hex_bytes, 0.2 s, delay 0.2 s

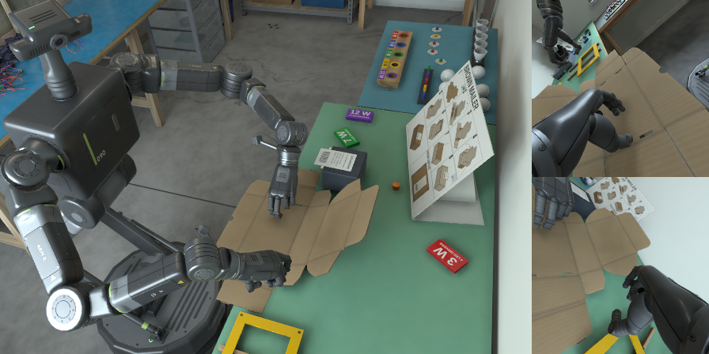R -67 927 579, 20 98 -2, 91 -18 37, 29, tips 16 17 107, 16 77 107, 6 43 74, -10 40 66, -21 39 60. L -45 1001 879, 1 100 -1, 33 0 95, 45, tips 15 -16 125, 24 -77 125, 6 -76 125, -10 -40 66, -21 -39 60. Base. Camera 1825, -6 70 71, 100 9 0

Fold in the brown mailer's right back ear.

82A82B8577217B76ADB348008008008008008008008008008008008008008008008007FD81B800800800875800800800800800800800800800800800800800800800800800800
